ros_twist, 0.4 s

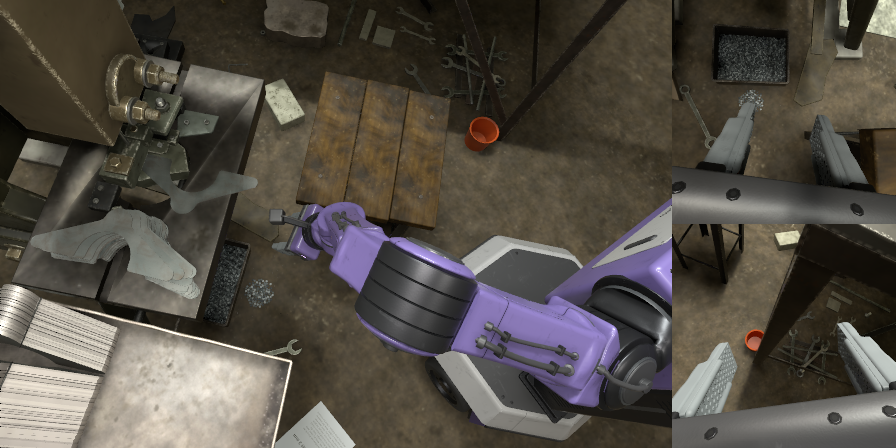R 449 -521 694, 47 53 -71, 88 -32 35, 94. L 494 429 462, 43 28 -86, 56 -83 2, 52. Camera 260 554 1339, 21 -24 -95, -56 -82 8

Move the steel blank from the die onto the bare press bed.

right_twist: {linear: {x: 0.000, y: 0.000, z: 0.000}, angular: {x: 0.00, y: 0.00, z: 0.00}}
right_gripper: {position: 0.094}
left_twist: {linear: {x: 0.026, y: -0.026, z: 0.240}, angular: {x: 0.02, y: 0.02, z: 0.18}}
left_gripper: {position: 0.052}
